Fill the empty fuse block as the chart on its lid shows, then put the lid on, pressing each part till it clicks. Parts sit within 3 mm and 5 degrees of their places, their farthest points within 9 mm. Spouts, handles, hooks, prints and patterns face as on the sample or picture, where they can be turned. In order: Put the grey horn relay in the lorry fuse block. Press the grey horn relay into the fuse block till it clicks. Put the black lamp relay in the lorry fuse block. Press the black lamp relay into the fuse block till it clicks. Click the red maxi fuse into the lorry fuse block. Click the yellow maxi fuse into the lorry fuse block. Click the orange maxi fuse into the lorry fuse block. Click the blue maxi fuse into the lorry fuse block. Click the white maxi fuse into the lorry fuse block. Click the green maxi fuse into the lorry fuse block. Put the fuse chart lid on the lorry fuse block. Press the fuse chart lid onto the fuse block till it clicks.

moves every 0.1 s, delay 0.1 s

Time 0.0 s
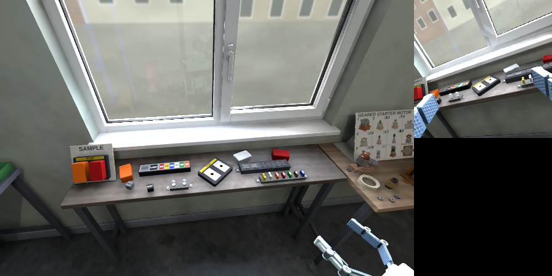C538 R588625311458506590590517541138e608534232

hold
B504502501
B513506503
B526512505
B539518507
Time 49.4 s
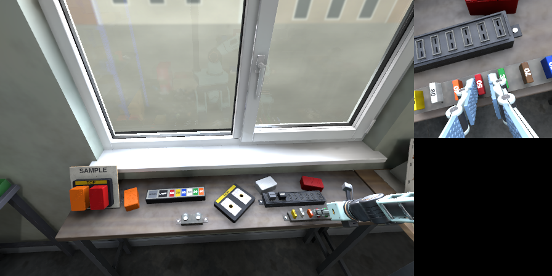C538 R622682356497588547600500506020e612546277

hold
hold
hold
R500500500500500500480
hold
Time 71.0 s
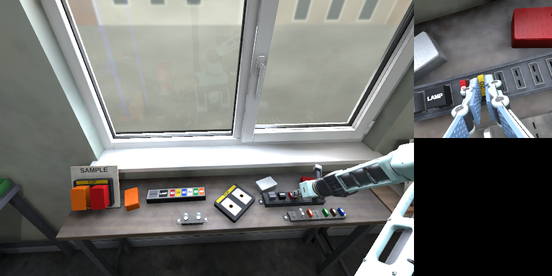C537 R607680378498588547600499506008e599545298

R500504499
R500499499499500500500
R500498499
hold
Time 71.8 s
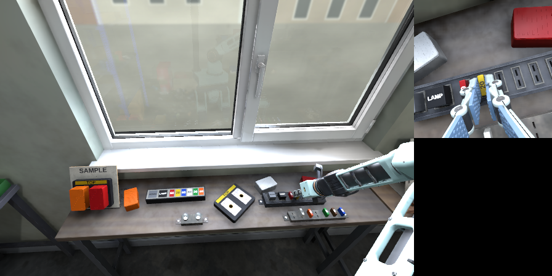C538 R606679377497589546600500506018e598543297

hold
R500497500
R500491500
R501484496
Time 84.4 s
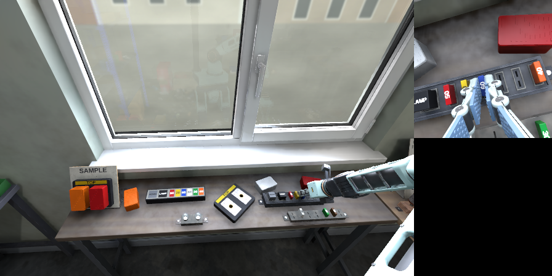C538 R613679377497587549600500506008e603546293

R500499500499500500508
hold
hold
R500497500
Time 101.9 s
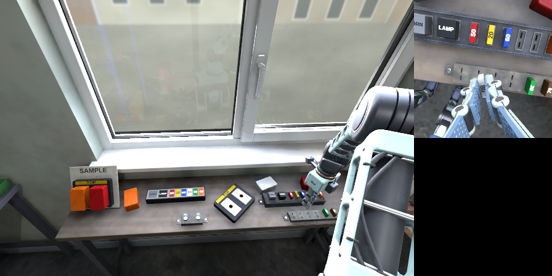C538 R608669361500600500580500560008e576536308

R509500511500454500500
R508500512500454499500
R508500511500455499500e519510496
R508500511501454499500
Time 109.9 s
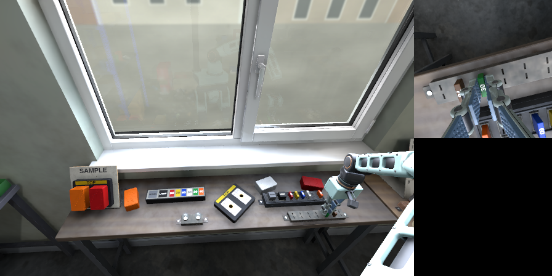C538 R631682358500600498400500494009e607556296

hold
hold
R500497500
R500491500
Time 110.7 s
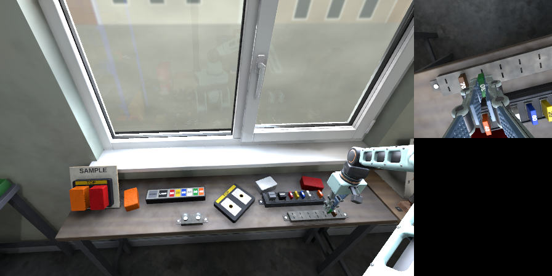C538 R631672359500600498400500499008e604550294

R498487508500530500500
R498493510500539501500e491497508
R498496511501543500500e491499510
R498499511501544500500
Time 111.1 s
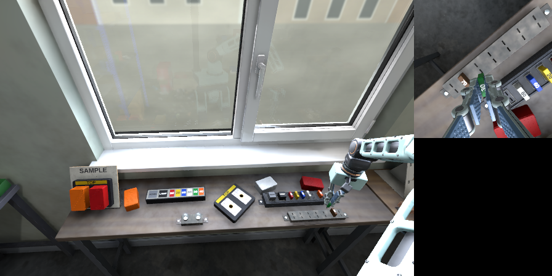C538 R630668362499600499414500551008e600548298

R498500511501545500500
R498500511501546500500
R498500510501546500500
R498499511500546500500
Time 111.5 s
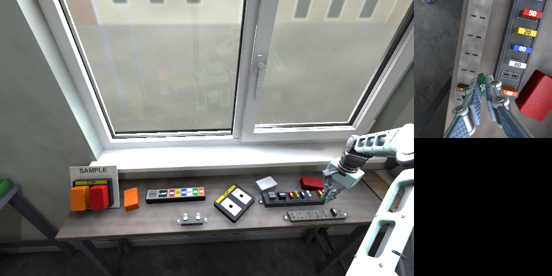C538 R630668367500600500465500594008e595548303

R498500511500546500500
R497501511500545500500
R497500511501546500500e489503512
R498499511500546500500e490504511
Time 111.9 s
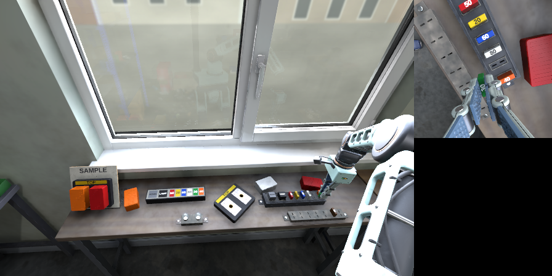C538 R629668371500600500532500595008e589549310

R499500510500546500500
R498500511500546500500
R497501510500545500500
R498501510500543500500
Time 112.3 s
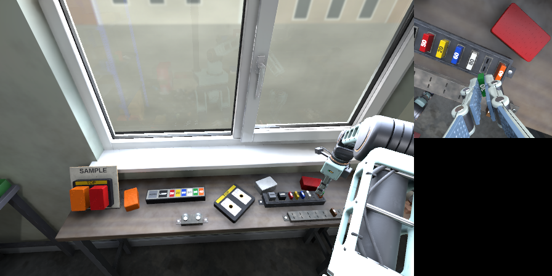C538 R628669376500600499585500553008e584552315

R498503509500539501500
R499506507500530500500
R499509505500520500500
R499512502500510500500
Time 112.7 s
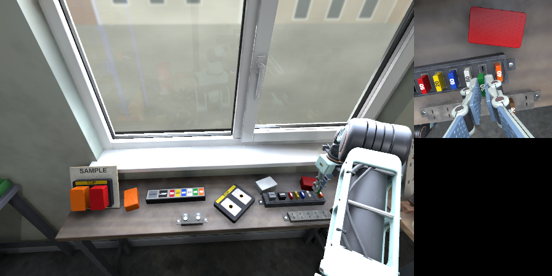C538 R628671379500600498600500509008e581556319

R500510501500504500500
hold
hold
R500500500
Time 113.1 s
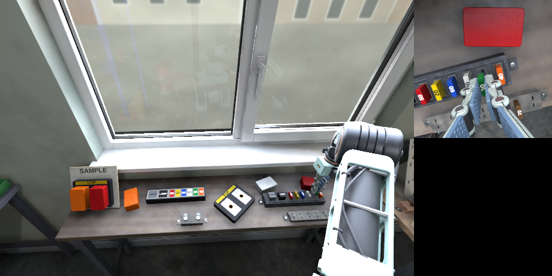C538 R628674379500600498600500506008e581558320

hold
R501501500
R501503500501500500500
R501504500
R501504500
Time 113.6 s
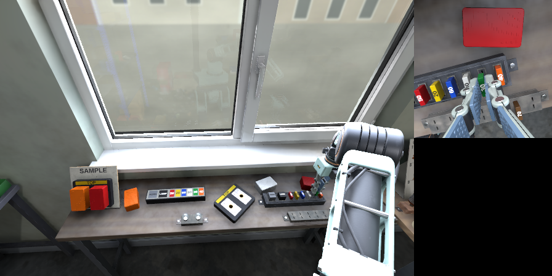C538 R628675379500600499600500506008e581558320

R501503500
R500502500
hold
hold
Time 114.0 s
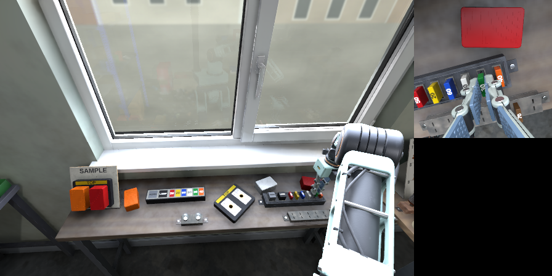C538 R628676379500600499600500506008e582559320

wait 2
R500501500501500500500
R500504500
R500506500
R500509500
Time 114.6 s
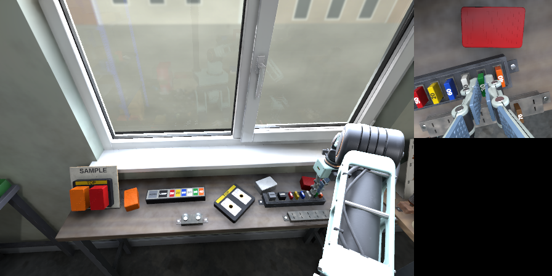C538 R628677379500600500600500506008e582559320

R500511500
R500515499
R499520499
R499522498
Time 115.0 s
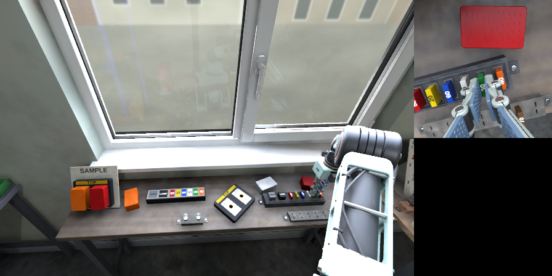C537 R629679380500600501600500506008e583561322

R499526498
R499526498
R499523498
R499516498
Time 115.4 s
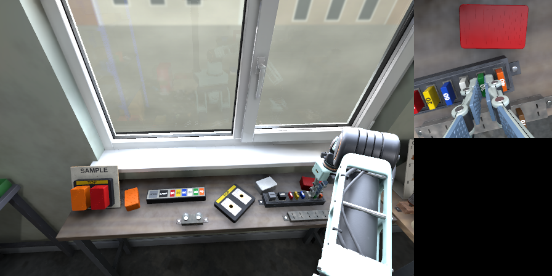C537 R629680380500600501600499506008e583562322

R500509499
R500503499
R500499500
R500498500
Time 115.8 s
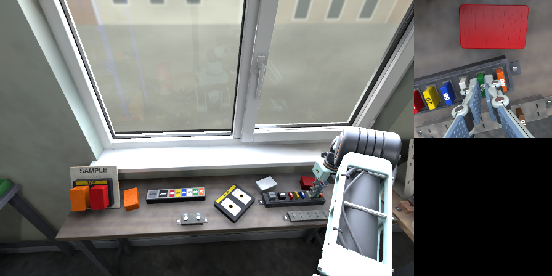C538 R628680379500600501600500506008e582561321

hold
hold
R500498500499500500510
R500498500499500500506
hold
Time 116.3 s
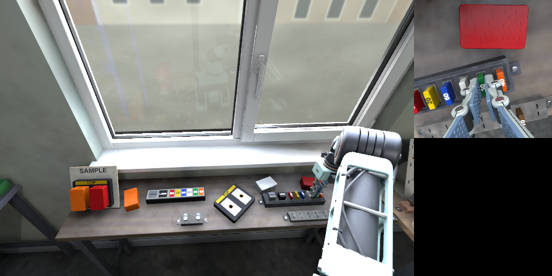C538 R628679379500600500600500506015e582561321

hold
R500497500
R500490500
R495484499e498487495
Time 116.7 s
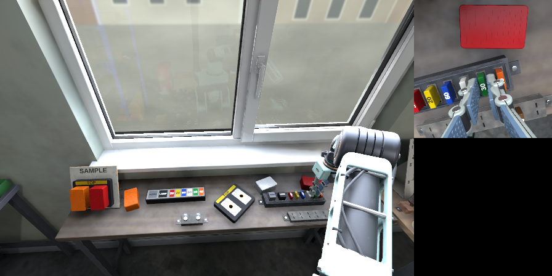C538 R628678379500600500600500506015e582560320

R488480499
R476483499
R461494499
R453503499
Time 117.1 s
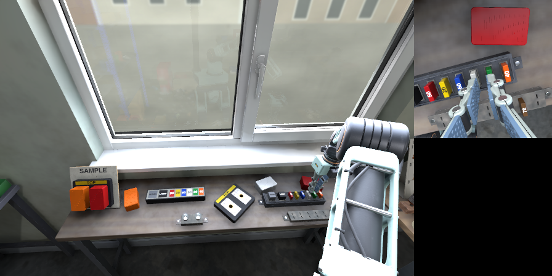C538 R618671379500600500600500506015e576551319

R453506499
R460505498
R473503499
R486502500
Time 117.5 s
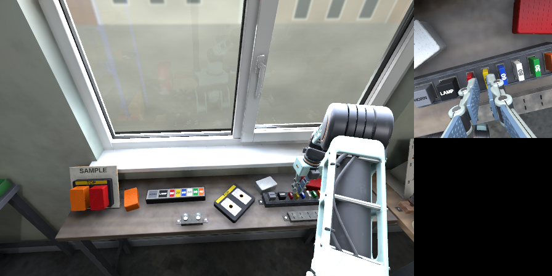C538 R602673378501600500600499506015e567546320

R494501500
R499500500
hold
hold
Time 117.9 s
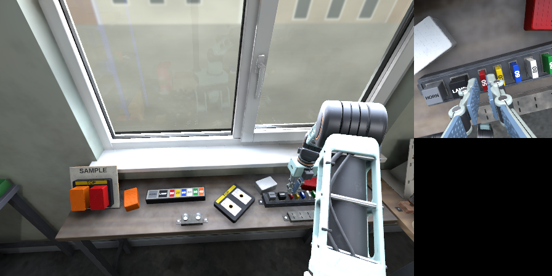C538 R600673378500600500600500506015e566546320

R500500500500500500486
hold
R500500500
hold
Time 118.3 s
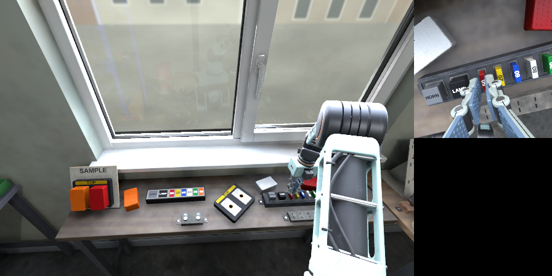C538 R600673378500600500600500506000e566545320

R500502500
R501505501
R501507501
R501508501
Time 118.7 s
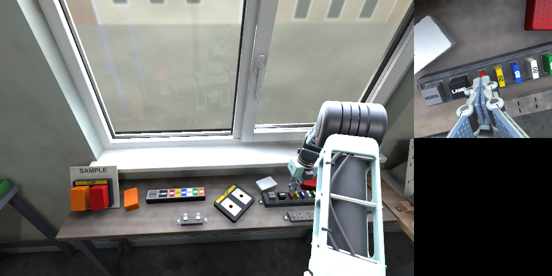C538 R600675379500600500600500506000e566547321

R500509500
R499511499
R499513498
R499518498
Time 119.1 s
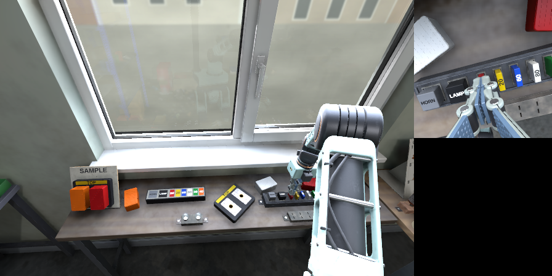C537 R601677380501600501600499506000e567548322

R499520497
hold
R499516497
R500510498
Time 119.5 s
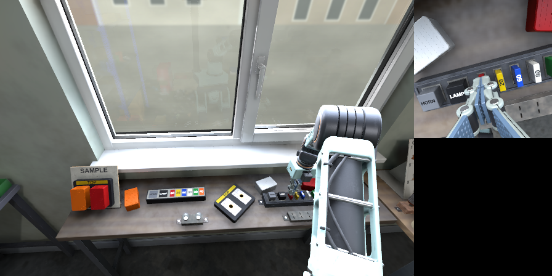C537 R601677380501600501600499506000e567548323

R500503499
R500496499e503496496
R500493499e503494495
Re501496498
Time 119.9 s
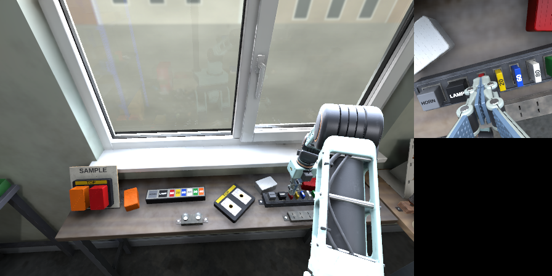C538 R600675379500600500600500506000e567547320

R500497500
hold
hold
R500494500500500500540
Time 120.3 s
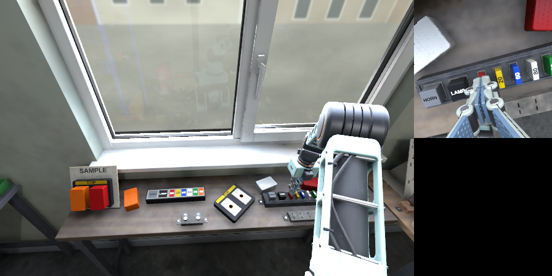C538 R600674379500600500600500506000e567546320

R499486500500500500540
R493477500500498501540
R485474500501495501540
R471482501502489502540
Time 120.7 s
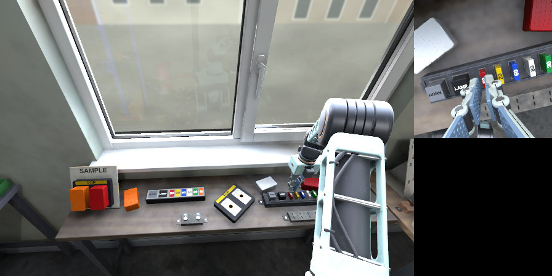C538 R598667379499600500600500508022e565541317

R457494501502484503540
R451500502502482503529
R449500501503481503500
R450500501503482504500
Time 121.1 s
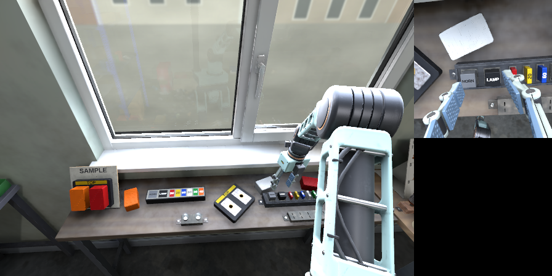C538 R580664379495600504595503531072e559535314

R451500501502482504500
R450501502502481504500e494496498
R450500502503482503500e495497498
R451500501503482504500
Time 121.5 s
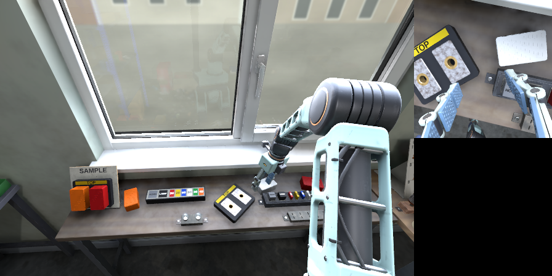C538 R556664380488599506581506559072e556533313

R449500501503481504500
R450500501503482504500
R449500501503482504500
R449500501503482504500
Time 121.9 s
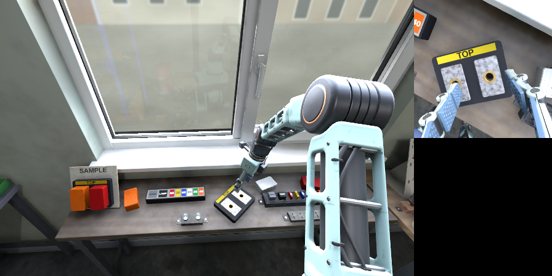C538 R537664381482598506564507577072e552533314

R450501502503482503500
R450500502503482503500
R451500501503482504500
R451500500503482504500e494509508
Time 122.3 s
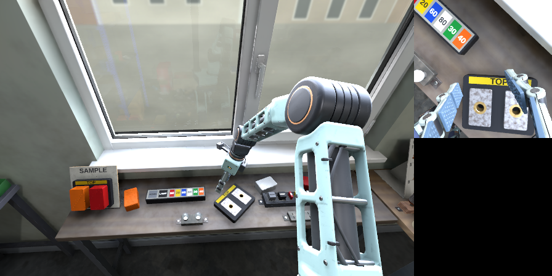C538 R515664382476597504540506591072e547535317

R450500501503482504500
R450500501503481504500
R452500501503482504500
R457500501503484503500
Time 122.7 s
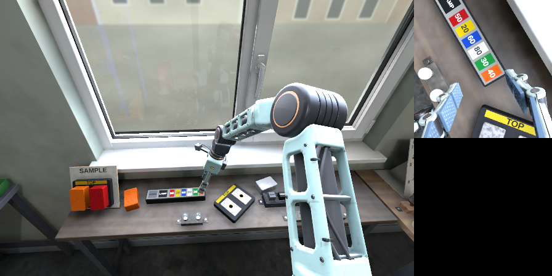C538 R491664382469595500510503599072e542541321

R464500501502487503500
R471500500502490502500
R480500500502493502500
R490500500
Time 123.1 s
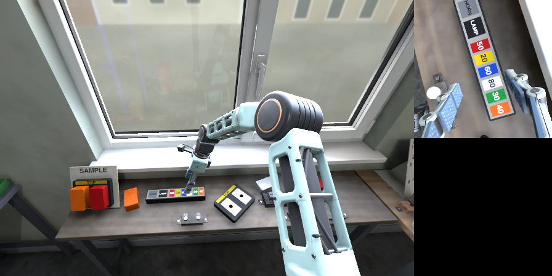C538 R479664383467594498493500600072e537544324

R498500500
R500500500500500500500
hold
hold
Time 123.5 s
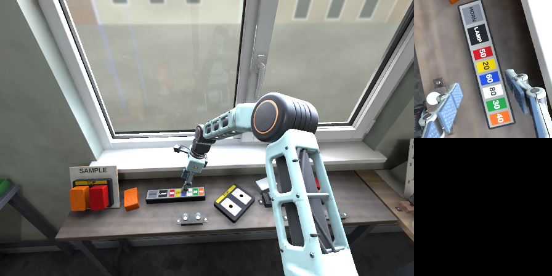C538 R478664383466594498493500600072e537545324

R497505501
R493511501
R487520502
R483526503
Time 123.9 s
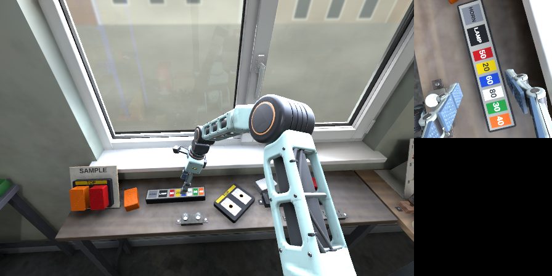C538 R475669383466594497493500600072e535548326

R482530503e489525512
R483529502
R488526501
R492521501
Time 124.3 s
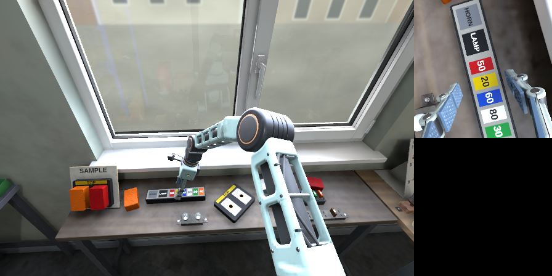C538 R468680384466594497493500600072e530558330

R497516500
R498512500
R499507500
hold
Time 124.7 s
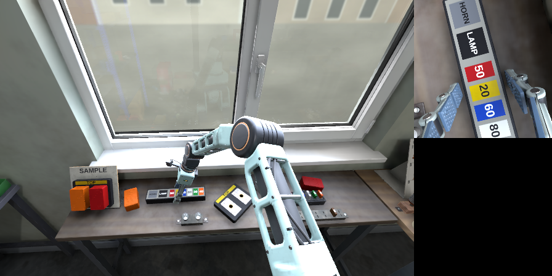C538 R467687384466594498493500600072e529562332

R500500500
hold
R500500500500500500460
R500500500500499500460
R500500500500499500460
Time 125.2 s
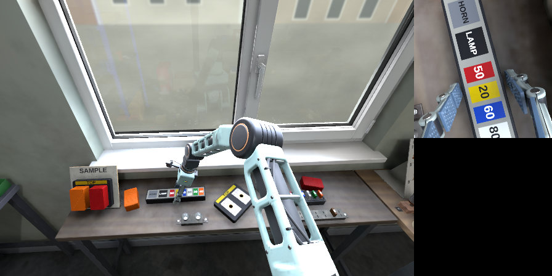C538 R467687384466594498492500600062e528562332

R500500500500500500460
R500500500500500500490
R500500500500500500490
R500499500500500500490
